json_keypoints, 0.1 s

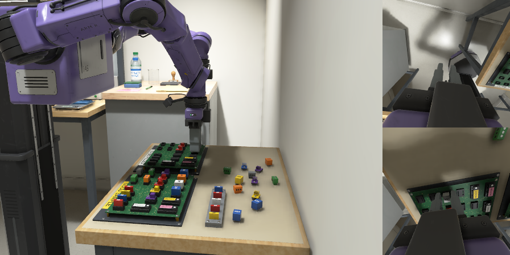R 426 23 39, 0 0 -100, -1 -100 0, 24. L 402 365 128, 1 0 -100, 0 -100 0, 19. Base. Camera 560 -996 357, -14 96 -24, 99 14 -1
{"right": {"points": [425.8, 22.7, 159.4, 425.7, 44.8, 39.4, 425.4, 0.7, 39.4]}, "left": {"points": [401.7, 364.4, 247.5, 402.3, 345.4, 127.5, 402.4, 383.9, 127.6]}, "base": [0.0, 0.0, 0.000]}

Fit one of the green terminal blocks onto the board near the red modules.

{"right": {"points": [426.7, 21.7, 178.2, 426.3, 43.8, 58.2, 426.5, -0.4, 58.2]}, "left": {"points": [401.8, 364.3, 247.4, 402.3, 345.4, 127.4, 402.4, 383.9, 127.5]}}
